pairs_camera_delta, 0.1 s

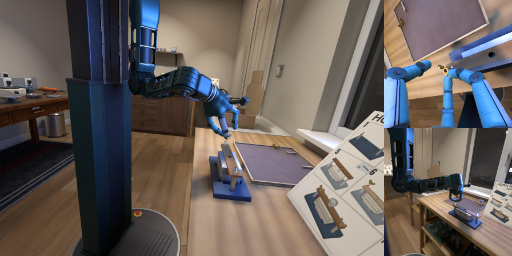R 116 17 640, 33 80 50, -79 52 -32, 26, tips 0 -46 153, 8 4 150, -8 5 150. Base. Camera 309, 9 -95 -29

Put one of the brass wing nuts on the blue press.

position x=+0 y=+1 z=+0 rotation rx=+0.0 ry=-0.1 rz=+0.4 grip=-15 thumb thumb_x=+0 thumb_y=+0 thumb_z=+0 index index_x=-9 index_y=-6 index_z=-6 middle middle_x=+9 middle_y=-6 middle_z=-6 | base forward=+0 left=+0 turn_left=+0.0
